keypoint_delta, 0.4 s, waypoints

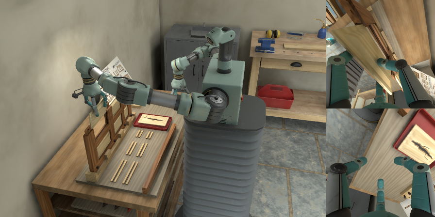R 72 1036 1757, 0 100 0, -97 0 26, 72, tips 0 -44 147, 38 22 146, -38 22 147. L -362 836 1336, 4 100 -1, -96 4 26, 56, tips 0 -2 141, 44 -30 146, -44 -30 146. Base. Camera 2012, -1 53 85, 100 3 0

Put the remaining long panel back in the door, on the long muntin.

R500500500496500502505500499t500500501i500500500m500499500 L484537505527504493517491495t500492495i499505500m501506500 B500500500
